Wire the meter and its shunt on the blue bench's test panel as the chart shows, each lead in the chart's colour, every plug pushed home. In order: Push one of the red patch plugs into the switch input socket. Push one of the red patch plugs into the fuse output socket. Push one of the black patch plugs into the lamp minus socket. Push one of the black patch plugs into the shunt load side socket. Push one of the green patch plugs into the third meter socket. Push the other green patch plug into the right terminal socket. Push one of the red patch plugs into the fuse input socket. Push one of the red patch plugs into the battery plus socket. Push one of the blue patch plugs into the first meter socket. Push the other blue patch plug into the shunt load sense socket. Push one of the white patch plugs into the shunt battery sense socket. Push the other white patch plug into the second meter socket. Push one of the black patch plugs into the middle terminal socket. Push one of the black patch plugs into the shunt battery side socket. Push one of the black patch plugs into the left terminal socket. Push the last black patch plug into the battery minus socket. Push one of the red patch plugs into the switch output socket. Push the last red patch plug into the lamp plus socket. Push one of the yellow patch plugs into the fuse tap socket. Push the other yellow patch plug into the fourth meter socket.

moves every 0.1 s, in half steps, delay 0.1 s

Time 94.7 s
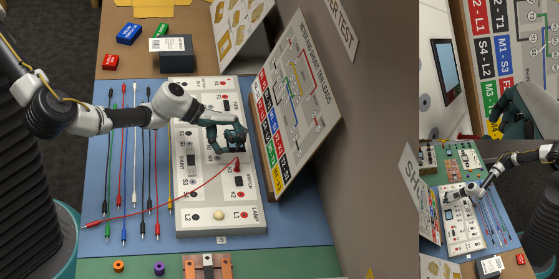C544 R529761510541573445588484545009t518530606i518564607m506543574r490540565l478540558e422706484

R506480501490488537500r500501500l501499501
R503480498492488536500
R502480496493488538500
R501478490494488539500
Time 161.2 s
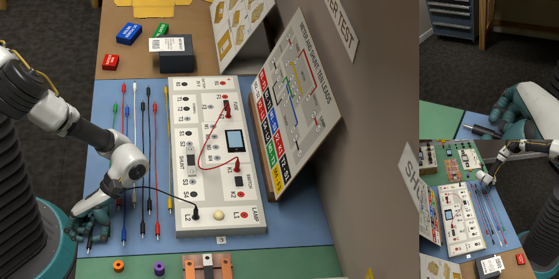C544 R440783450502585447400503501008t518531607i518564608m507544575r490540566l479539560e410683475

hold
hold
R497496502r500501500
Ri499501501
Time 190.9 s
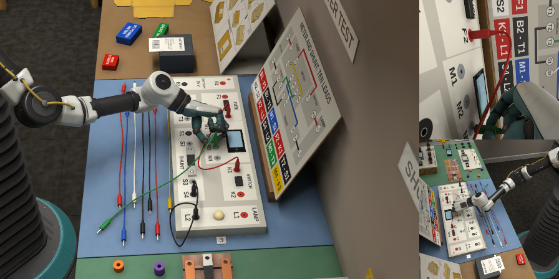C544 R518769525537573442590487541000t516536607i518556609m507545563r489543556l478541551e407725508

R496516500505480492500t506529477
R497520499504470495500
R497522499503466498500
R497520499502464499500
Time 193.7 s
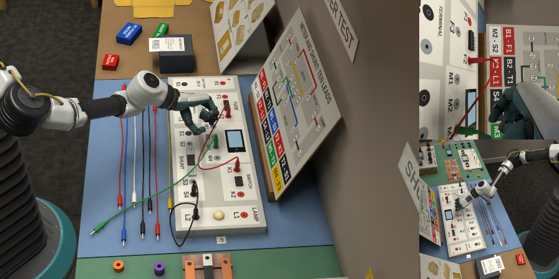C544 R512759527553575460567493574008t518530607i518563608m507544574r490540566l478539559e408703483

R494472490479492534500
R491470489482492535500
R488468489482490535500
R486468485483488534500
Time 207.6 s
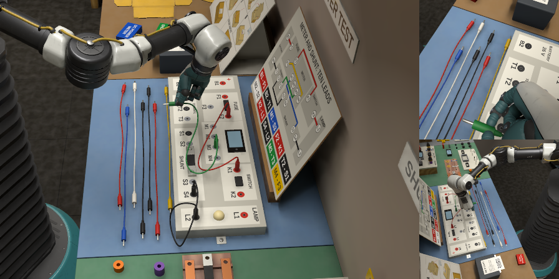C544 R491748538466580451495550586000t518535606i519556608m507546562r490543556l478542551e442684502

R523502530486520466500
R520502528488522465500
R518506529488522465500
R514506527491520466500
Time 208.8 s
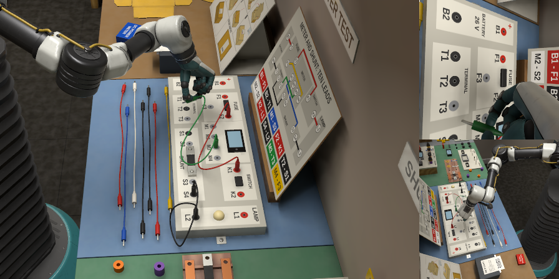C544 R501755550503584446565540565001t518535606i520556608m507546562r490543556l478542551e439686496

R501520497507518462500
R499520494510516463500
R496520490513514464500
R494520490512512467500
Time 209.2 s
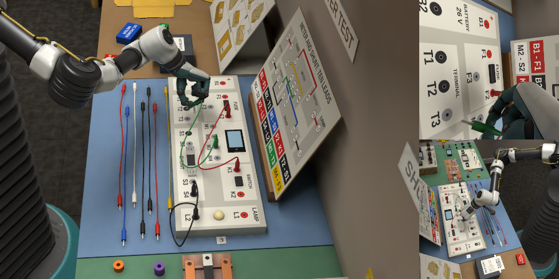C544 R502760550517585450579518558001t518535606i520556608m507546562r490543556l478542551e435692493

R492516491512510469500
R490512495510506478500t502510495
R493506497508502486500t502509495
R496512498505500492500
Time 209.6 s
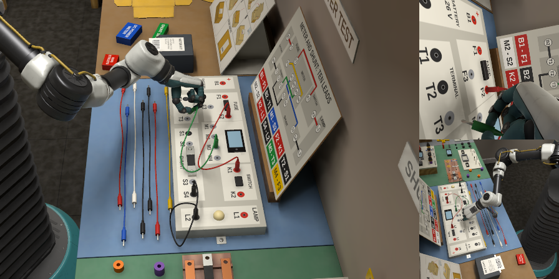C544 R501763548530584455584499554001t518535606i520556608m507546562r490543556l478542551e430697489

R501520497
R501522494
R505516492
hold
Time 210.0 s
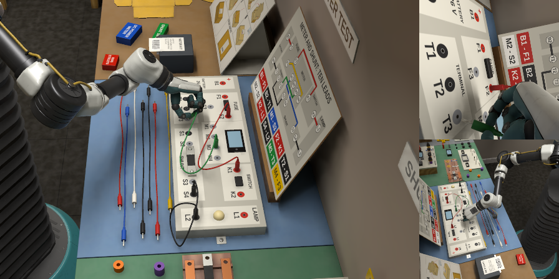C544 R502767547532584457584496554001t518535606i520556608m507546562r490543556l478542551e426703489

hold
hold
R498498501
hold
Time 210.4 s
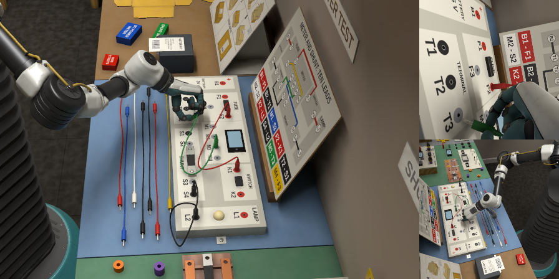C544 R502768547532584457584496554001t518535606i520556608m507546562r490543556l478542551e425704489

R498498504497500499500
R496496509
R496498512496498500500
R495500508497498499500
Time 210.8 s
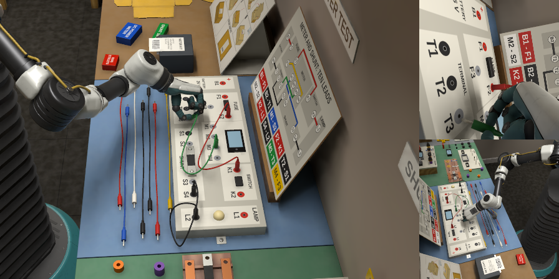C544 R502768547532584456584497554001t518535606i520556608m507546562r490543556l478542551e424706489

R498502504
R496502505499500498500
R494500506498500497500
R494496509495500496500
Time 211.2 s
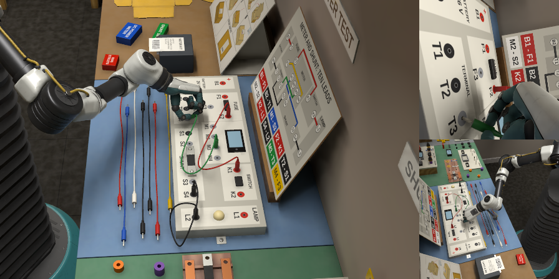C544 R502769548533583455584497555001t519535606i520556608m507546562r490543556l478542551e423709491

R491492512494500494500
R491492515493500493500
R489492516492500491500
R487494517491498489500
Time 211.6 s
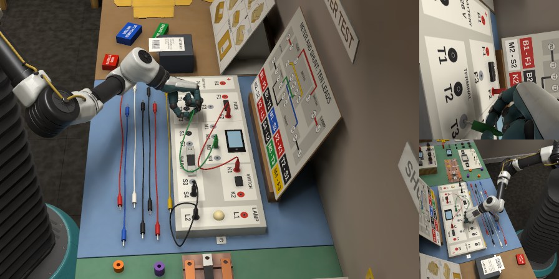C544 R500768550536580452583495555001t518535606i520556608m507546562r490543556l478542551e420715493

R487496517491498489500t502511494i501490494
R487498517492498491500t502513493i501488493
R491500515493498493500t503515492i502486491
Rt503516491i502484490
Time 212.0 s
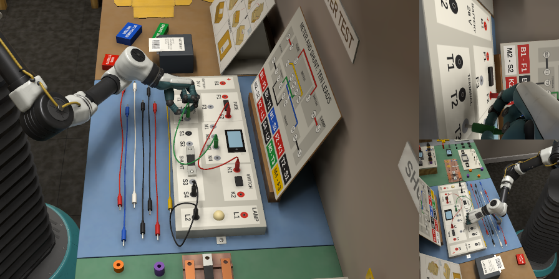C544 R498767553542574448582493556001t518535606i521556609m507546562r490543556l478542551e415722497

R496500505496500498500t502518489i502482487
Rt501515493i503486491r500500499
Rt501515492i503485490
Rt501511495i502489494
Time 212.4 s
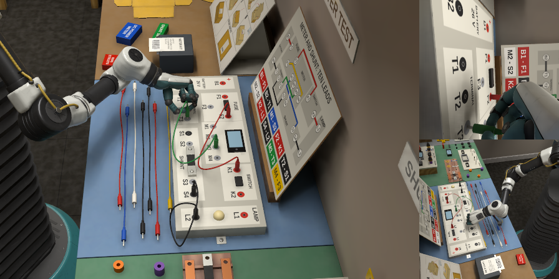C544 R498767553543573446582493557001t518535606i518556609m507546562r490543556l478542550e413725499

Rt501510495i502490494
hold
hold
R497502502499500498500t501511494i502489493
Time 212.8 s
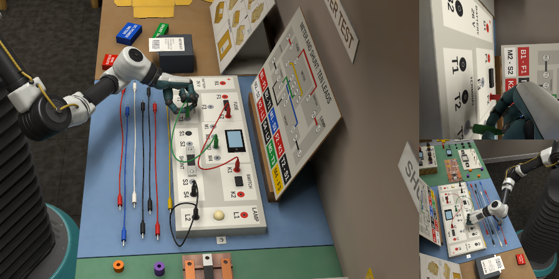C544 R498767553543573446582493557001t517535607i518556609m507546562r490543555l478542550e413725499

R497504502499500494500t502515492i503486491m500499501
R497506502500500493500t502517491i503484489
R497508502504500491500t503519489i504481487
R497510502505504492500t504522486i505479484
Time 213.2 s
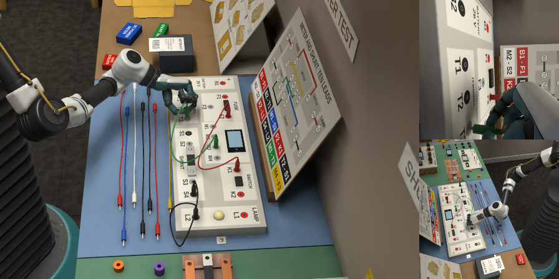C544 R498768554546571447582490557000t517535607i519556609m507545563r490543555l478542550e411727500

R496514500506510491500t504525483i505477481
R498516501505520492500t505527481i506475479
R499520503503530493500t506529478i507473476
R499522503501536497500
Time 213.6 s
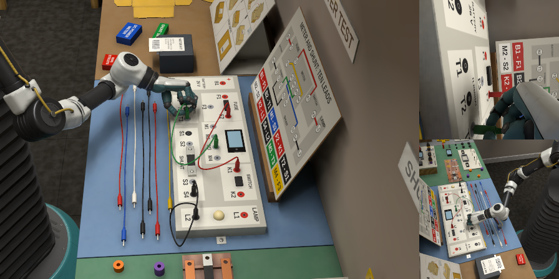C544 R497770553545570445586483549000t515536606i518556609m507545563r490543555l478542550e408730503

R499518503500536500500
R499518503501534502500
R499520503501532502500
R499518503499522503500
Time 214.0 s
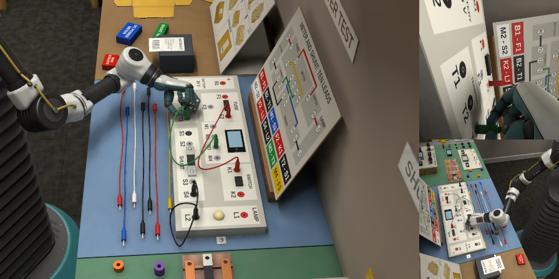C544 R497771553533570437594482528000t513537605i518557609m507545563r490543555l478542550e407735515

hold
hold
hold
R497506502t509525482i507473478r500500501l500499501
R496498505t507514493i504485489m500499504r500499502l500500503
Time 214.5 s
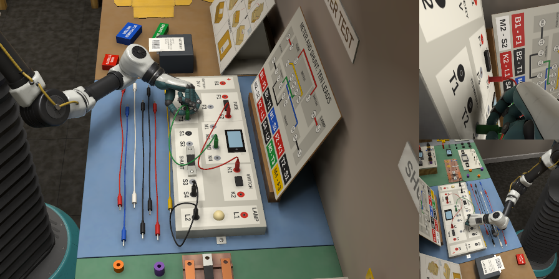C544 R497771553528570434596482522000t513537605i518558609m507545563r490543555l478542550e407736520

R495494508t505499499i500500496m500500506r500497506l501498507
R494490513t505494501i500506498m500498508r500497509l501498505
R490480522t504493501i499507499m499500505r500498509
R490464530t502493501i499506500r500500506l500500502
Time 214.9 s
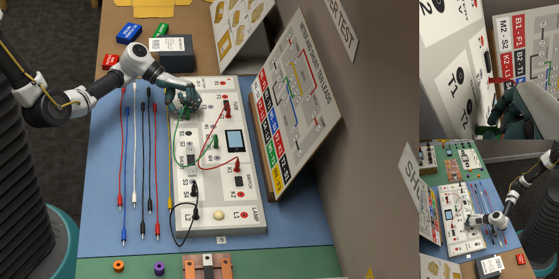C544 R497770555527571434596483522003t517534606i518560607m507543570r490540563l478540556e407737520

R491446531t500498500i499502500m500500502l500500502
R492434529502500499500m500500502r500501500
R484434524514502500500i500499500m500500502r500500499
R474442519529502501500m500500502l501500501
